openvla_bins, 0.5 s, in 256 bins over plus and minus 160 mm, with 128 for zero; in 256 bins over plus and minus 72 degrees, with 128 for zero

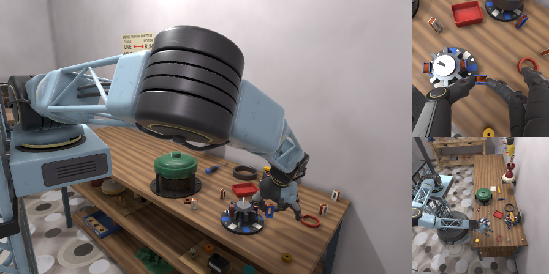R 229 249 885, 1 68 73, 100 4 -6, 20, tips 0 -23 175, 30 95 176, 0 20 177, -30 94 176. Base. Camera 583, 3 -96 -29

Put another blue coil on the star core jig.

71 143 115 128 115 122 7 128 128 128 128 128 128 128 128 128 128 128 128 128 128 128
